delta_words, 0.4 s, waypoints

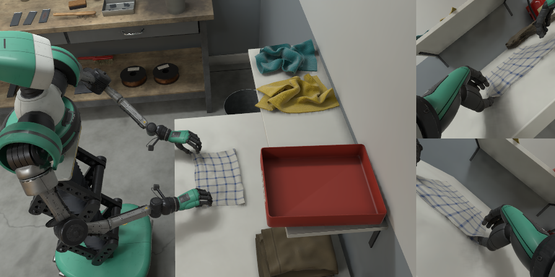R -100 1432 939, 54 81 21, 75 -58 31, 28, tips 15 25 124, 21 68 125, 4 68 125, -12 69 122, -28 70 109. L -145 1428 1208, 57 81 -15, -78 59 19, 28, tips 15 -25 124, 21 -68 125, 4 -68 125, -13 -68 122, -28 -71 109. Base. Camera 2241, -4 74 67, 100 6 0

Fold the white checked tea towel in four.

R left 52 up 4 near 20 tipnear 1 ccw 3 tipleft 1 close 1t500500500i500500500m500501500r500500500l500500500 L left 33 up 5 away 12 tipaway 1 cw 3 tipleft 2 close 1t500500500i500501500m500500500r500500500l500500500 B500500500
